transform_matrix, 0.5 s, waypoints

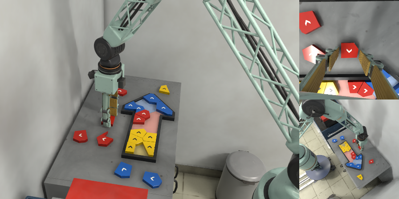R 709 -342 34, 0 0 -100, -14 -99 0, 67. Base. Camera 469 628 886, 6 -80 -60, -99 -14 8
matrix: 0.990 -0.139 -0.005 0.709 -0.139 -0.990 0.000 -0.342 -0.005 0.001 -1.000 0.034; gripper: 0.067
base: 0.000 0.000 0.000

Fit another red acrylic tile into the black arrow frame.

matrix: 0.990 -0.139 -0.002 0.709 -0.139 -0.990 -0.002 -0.342 -0.002 0.002 -1.000 0.032; gripper: 0.047
